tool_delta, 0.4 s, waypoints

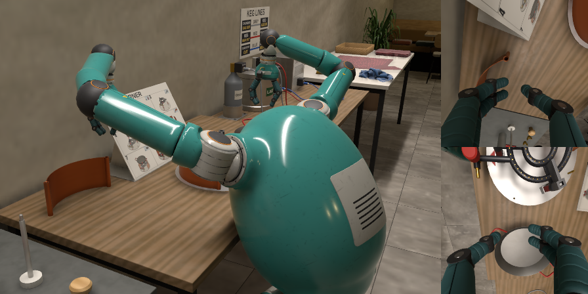R 174 412 1634, -4 100 1, -91 -4 42, 45, tips 0 -32 146, 12 31 146, -12 31 147. L -357 437 1332, 0 99 -11, 98 -2 -19, 20, tips 0 19 145, 12 -18 146, -12 -18 146. Base. Camera 650, 0 34 94, 100 -1 0

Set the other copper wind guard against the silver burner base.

R500500500500500500501t500500500i500500500m500501500 L463403534511478543501t500501500i500500500m500501500 B500500500
